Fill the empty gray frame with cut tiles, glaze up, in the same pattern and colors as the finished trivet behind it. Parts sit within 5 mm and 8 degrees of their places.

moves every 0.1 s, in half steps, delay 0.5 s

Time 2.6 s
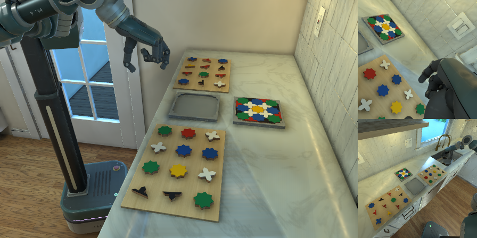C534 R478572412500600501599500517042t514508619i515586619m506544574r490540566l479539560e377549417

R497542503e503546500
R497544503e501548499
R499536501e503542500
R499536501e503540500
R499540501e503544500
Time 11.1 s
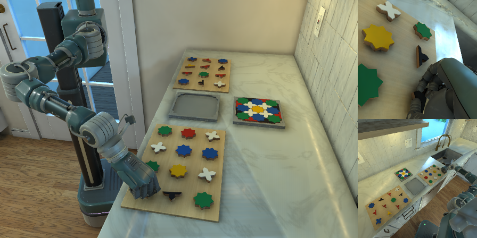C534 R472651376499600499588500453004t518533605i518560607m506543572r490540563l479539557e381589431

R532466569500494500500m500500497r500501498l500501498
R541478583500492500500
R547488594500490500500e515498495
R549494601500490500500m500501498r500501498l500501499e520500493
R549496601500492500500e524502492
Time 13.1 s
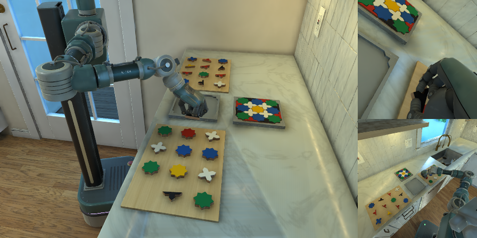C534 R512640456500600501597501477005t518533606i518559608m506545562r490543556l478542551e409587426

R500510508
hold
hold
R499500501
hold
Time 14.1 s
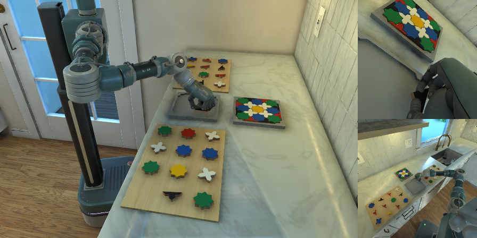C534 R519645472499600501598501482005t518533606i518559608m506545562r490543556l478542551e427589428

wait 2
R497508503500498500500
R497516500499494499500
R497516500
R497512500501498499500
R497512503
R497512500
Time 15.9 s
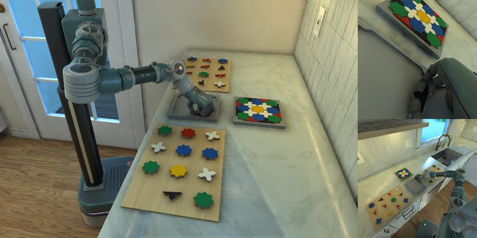C534 R519651472500600501599500485005t518533606i518560608m506545562r490543556l478542551e426589428

Rm500499508r500498507l501498506
Rm500499507l500499503
Rm500500505r500500503l500500503
Rr500500502l500500502
Rr500500502
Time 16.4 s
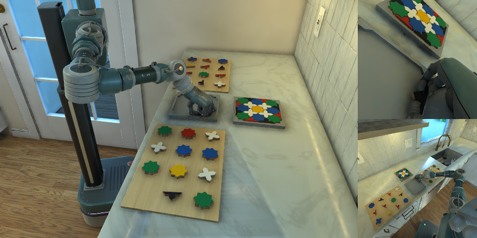C534 R519651472500600501599500485010t518529607i518563608m506545563r490542557l478542551e426589428

R497488500
R499476504t499498500i499502499r500500502l501500501
R502462521500498500500
R509454541499496501500
R518458557499496501500l500499501
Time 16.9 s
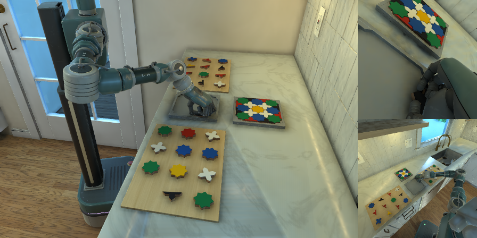C534 R519651472500600501599500485009t518530606i518564608m506543574r490541564l478540557e426589428

R523468570500494500500
R527480584500494500500
R530488595499494499500e584504533
R532494602499492499500
R532496602500492500500
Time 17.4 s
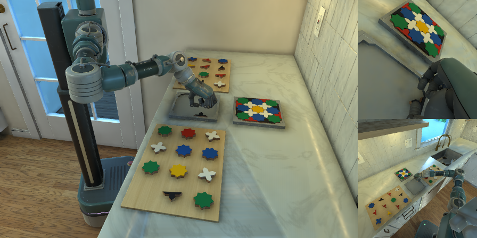C534 R520643477499600501599501486012t517528606i517566607m506543574r490541566l479540559e428590429

R533498600500492500500
R533498600500492500500
R532498602500492500500
R532498602501492499500e571500568
R533498600501492499500
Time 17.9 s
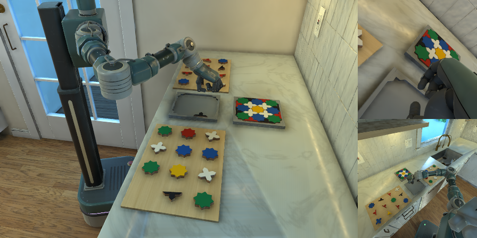C534 R529639500499600500600501493012t517528606i517566607m506543574r490541566l478539560e448591436

R533500600501494499500
R533504600500494500500
R531506599500492500500
R527510587500492500500
R520516573500494497500
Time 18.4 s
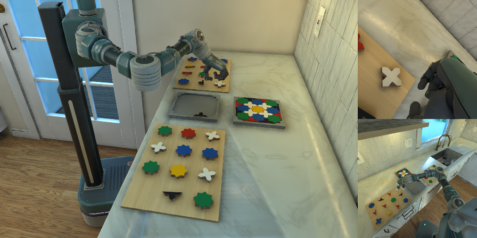C534 R538639527499600501600501500012t517528606i517566607m506543574r490541566l478539560e470593452

R515520555500496497500e521504546
R512518541e514502535
R505514521e508506521
R500512508
hold
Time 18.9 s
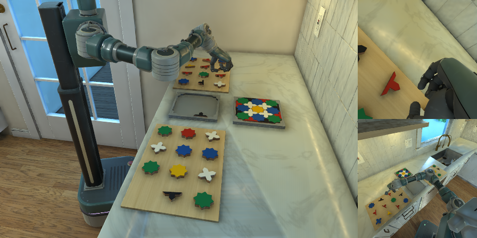C534 R547641551498600500600502506012t517528606i517566607m506544574r490541566l478539560e484595473

R497502500
R496500502
hold
hold
R494508500500498500500
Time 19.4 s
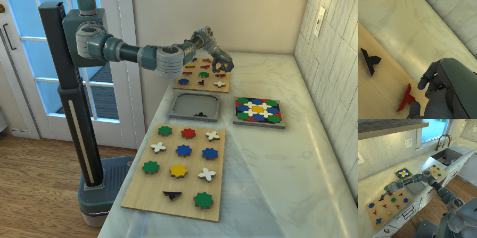C534 R550646558499600500600501507012t517528606i517566607m506544574r490541566l478539560e488596481

R493520499503496500500
R494524497
R497520500t500503500i500498500
R499512501t500505500i500496500
R497506503
R497502500i500496500
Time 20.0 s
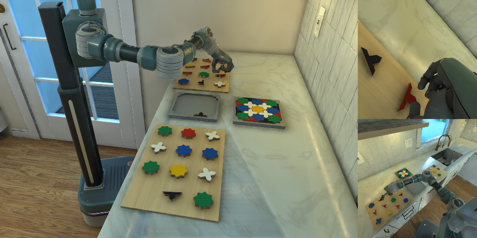C534 R549647558499600500600501508012t517528606i517566607m506543574r490541566l478539560e487597480

R497502500i500495500
Rt500501500
Rt500499500i500499500
Rt501501498i501498498m500500499r500500498l501500499
Rt501504497i501496497m500500497r500500497l501500497
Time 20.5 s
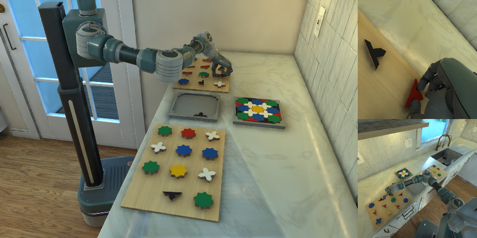C534 R549651558499600502600501509007t517532606i518563607m506543574r490541566l478539560e487599479

hold
Rt500505498i500495498m500500497r500500497l501500497
R497494503t500505499i501494498m500500497r500500497l501501497
R497486503m500500497
R493470493499502499500m500500497r500500497l500500498
R485452475499504499500m500500497l500500498
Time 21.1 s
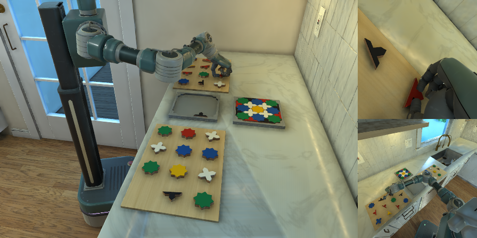C534 R549652558499600502600501509004t518533605i518560607m506544572r490541564l479539558e487599479

R477448457500506500500
R470458443499508501500m500500497r500501497l500501498
R467470429499512501500e469482439
R461482418500514500500e460482431
R455492410500514500500m500501498r500501499l500501499
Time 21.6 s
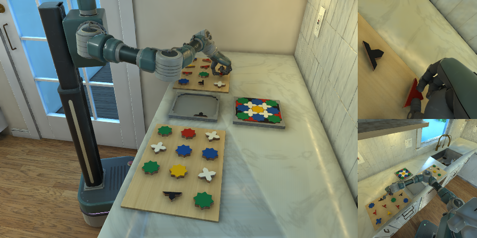C534 R548648557499600501600501508004t518533606i519560608m507544567r490540560l479540554e487598479

R453498409499514501500
R456502409499514501500
R456506409499514501500r499501499
R458512416500512500500
R463518428500512500500
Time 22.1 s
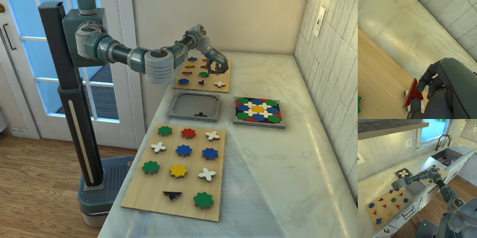C534 R540639538499600501600501498004t518533606i519560608m507544564r490541557l479541552e479593464

R472524445499510501500
R480526460499506501500
R488522475500504500500
R491516489
R496508499
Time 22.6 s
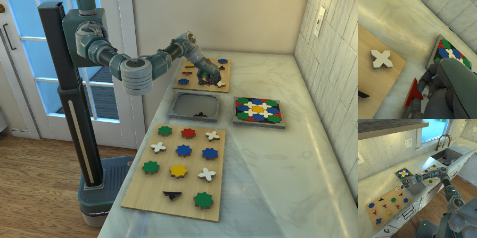C534 R529641515499600501599501486004t518533606i519560608m507545562r490542556l478541551e463593446

hold
hold
hold
R497506500499500499500
R497512500
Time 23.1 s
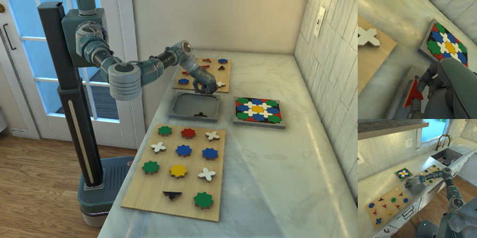C534 R525647506499600501598501482004t518533606i519560608m507545562r490542556l478541551e455594440

R497514503
R497514503
R499512501
R499510501t500504499i500496498
Rt500501499i500498499
R496502502t500499500i500501500
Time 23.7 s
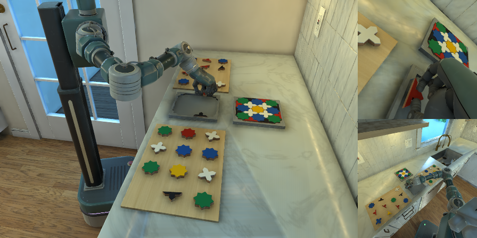C534 R525648506499600501598501482004t518533606i519560608m507545562r490542556l478541551e455595440

Rt500498500
Rt500497501i500502500
Rt500497501i500502500
Rt500498500i500502500
Ri500502500m500499504r500500503l500500502
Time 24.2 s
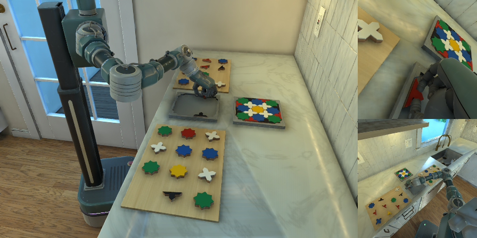C534 R525651506500600501598501482004t517533606i518560608m507545562r490542556l478541551e455596440

Rm500499506r500499504l500499503
Rt500501500m500500506r500498507l501498506
Rm500500506
Rm500500506r500500503l500500503
Rr500500502l500500502
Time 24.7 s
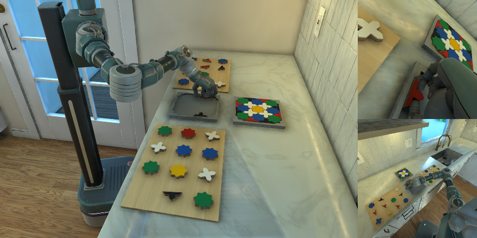C534 R525651506499600501598501482009t518529607i518563608m507545562r490542556l478541551e455596440

R499498501r500500502l500500502
R499488501
R497476506t500498500i499502500r500500502
R500460521500498500500l501500501e512482505
R502452540500494500500e526482519
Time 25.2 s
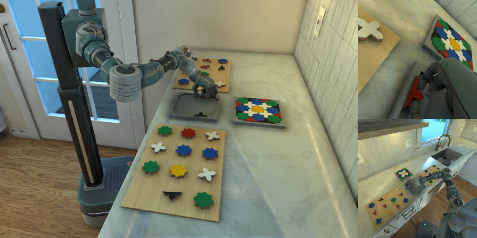C534 R525651506499600501598501482009t518530606i518564608m507544572r490541563l479540557e455596440

R503454559500490500500
R503466573500488500500
R507478587500486500500
R507488599500486500500
R508494604500484500500e561502564
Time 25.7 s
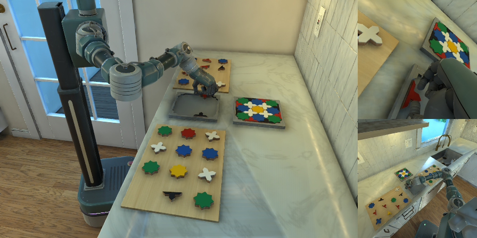C534 R525647508499600501598501482011t518529606i517565608m507544574r490541566l478539559e456594441

R508496604499484499500e558500570
R506498603500484500500e553498570
R505498605500484500500
R508500604501484499500
R508500604501484499500
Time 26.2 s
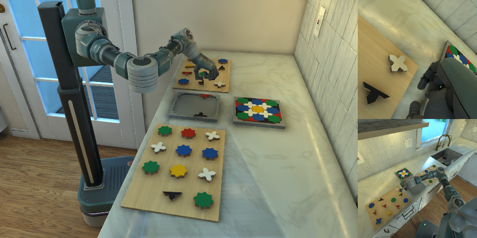C534 R527639528499600501600501493011t518528606i517566608m507544574r490541566l479539560e469594452

R508504604501484499500e535502581
R508506602500484500500
R506510589500486500500
R504516576501488499500
R503518557501492499500
